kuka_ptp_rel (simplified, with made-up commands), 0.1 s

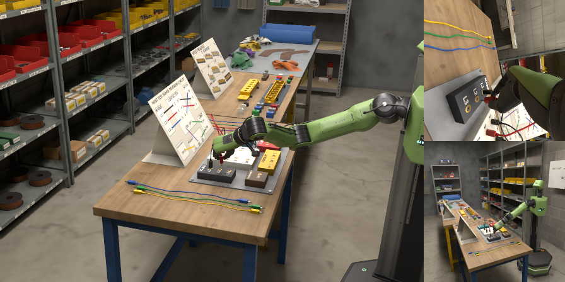R joints 31 57 82 -103 14, 421 -665 892, -49 -38 -78, 59 -81 2, 1, tips 14 35 124, 16 58 126, 7 45 63, -10 43 56. Torso joints 539. Base. Camera 1854 181 1676, -78 -48 -40, -53 85 1

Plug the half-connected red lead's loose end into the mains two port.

PTP_REL {A1 -0.34, A2 0.04, A3 0.30, A4 0.12, A5 0.69}
GRIP(0.0)
